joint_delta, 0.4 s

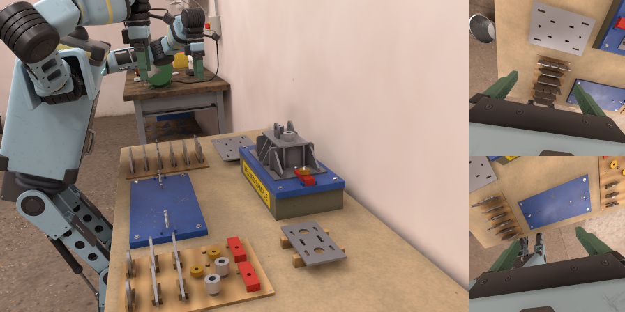R joints 25 114 32 124 -47 99 -129, 296 -343 403, 1 7 -100, -10 -99 -7, 110. L joints 114 16 -65 87 91 -115 71, 495 67 322, 0 0 -100, 0 -100 0, 110. Torso joints 447. Base. Camera 291 -1498 536, 19 92 -33, 97 -22 -7

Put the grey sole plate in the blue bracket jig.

R592423378480474507518500 L501500500499500500500500
